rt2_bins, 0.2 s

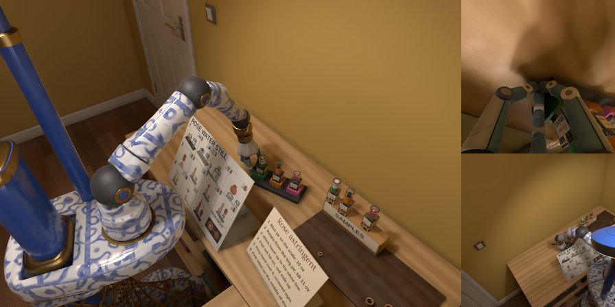R 548 248 17, 15 -17 -97, 55 -81 23, 4, tips 0 -9 146, 8 4 147, -9 7 147. Base. Camera 217 -645 978, 19 71 -68, 96 -29 -4

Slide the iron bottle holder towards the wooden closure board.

0 128 128 128 128 128 128 227 128 128 128 128 128 128 128 128 128 128 128 128
